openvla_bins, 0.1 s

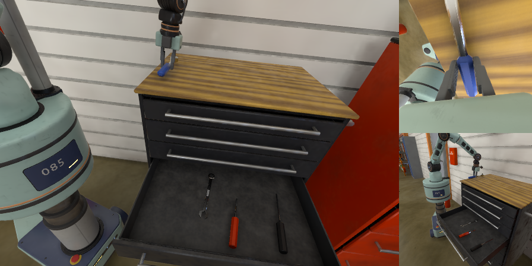R -129 -253 708, -19 78 60, 98 21 2, 27. Camera 658, 8 -79 -60

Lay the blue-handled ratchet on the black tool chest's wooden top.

128 131 130 128 128 128 0
